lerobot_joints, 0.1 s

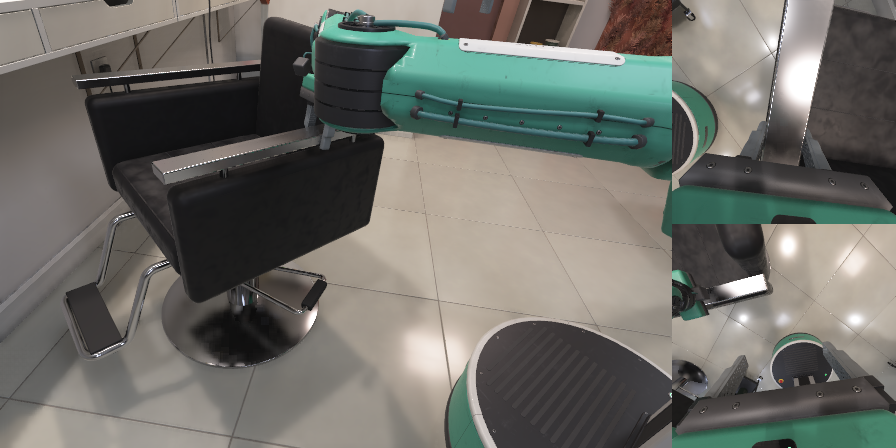R joints 117 7 -93 75 -64 97 -111, 574 63 981, 0 0 -100, 0 -100 0, 110. L joints 86 39 -89 78 79 -95 131, 692 313 710, -1 18 -98, 100 5 0, 48. Torso joints 396. Camera 93 778 1037, 60 -55 -59, -62 -78 10
{"right_j1.pos": 117.1, "right_j2.pos": 6.5, "right_j3.pos": -93.0, "right_j4.pos": 75.1, "right_j5.pos": -64.0, "right_j6.pos": 96.9, "right_j7.pos": -110.5, "right_grip.pos": 100, "left_j1.pos": 85.8, "left_j2.pos": 39.4, "left_j3.pos": -89.0, "left_j4.pos": 77.9, "left_j5.pos": 79.2, "left_j6.pos": -94.7, "left_j7.pos": 131.3, "left_grip.pos": 44, "t1.pos": 396.2}

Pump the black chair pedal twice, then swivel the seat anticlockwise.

{"right_j1.pos": 117.0, "right_j2.pos": 6.5, "right_j3.pos": -93.0, "right_j4.pos": 75.0, "right_j5.pos": -64.0, "right_j6.pos": 96.9, "right_j7.pos": -110.6, "right_grip.pos": 100, "left_j1.pos": 85.3, "left_j2.pos": 32.6, "left_j3.pos": -87.7, "left_j4.pos": 71.1, "left_j5.pos": 79.8, "left_j6.pos": -96.2, "left_j7.pos": 139.6, "left_grip.pos": 35, "t1.pos": 396.2}
